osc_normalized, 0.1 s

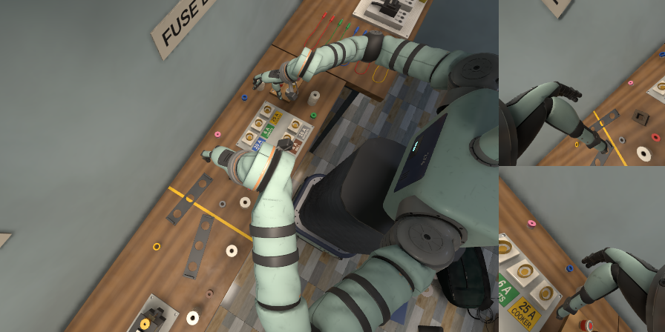R 559 -75 129, 0 0 -100, 100 8 0, 81, tips 13 -10 103, 18 89 104, 3 90 105. L 488 276 324, 0 0 -100, -100 0 0, 81, tips 13 10 103, 18 -89 104, 3 -90 105. Base. Camera 370 397 860, 14 -27 -95, -86 -51 2

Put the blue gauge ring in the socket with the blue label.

[0.056, 0.000, -0.038, 0.000, 0.000, 0.000, -0.62, 0.000, 0.019, 0.001, 0.000, -0.023, 0.001, 0.000, -0.022, 0.000, 0.000, 0.000, 0.000, 0.000, 0.000, 0.000, -1.00, 0.000, 0.000, 0.000, 0.000, 0.000, 0.000, 0.000, 0.000, 0.000, 0.000, 0.000, 0.000]
